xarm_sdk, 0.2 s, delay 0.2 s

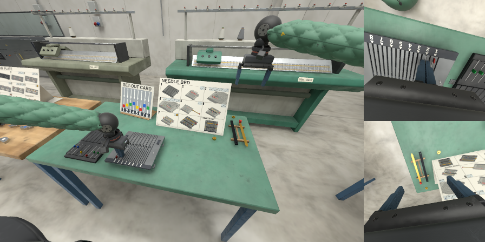R 803 -183 370, 0 0 -100, 0 100 0, 110. L 494 412 55, 0 0 -100, 1 100 0, 1. Base. Head 12 37. Camera 147 20 590, 78 16 -60, 20 -98 0
right.set_servo_cartesian([802.5, -183.5, 369.5, -179.9, -0.1, -180.0])
right.set_gripper_position(850)
left.set_servo_cartesian([493.9, 412.4, 55.1, -179.8, -0.1, 179.5])
left.set_gripper_position(6)
base.move(0.0, 0.0, 0.0)
head.move(11.6, 36.6)

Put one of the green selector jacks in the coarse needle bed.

right.set_servo_cartesian([803.1, -183.9, 368.9, -179.8, -0.1, -180.0])
left.set_servo_cartesian([494.2, 412.2, 56.2, -179.9, -0.1, 179.5])
left.set_gripper_position(91)
base.move(0.0, -0.1, 0.0)
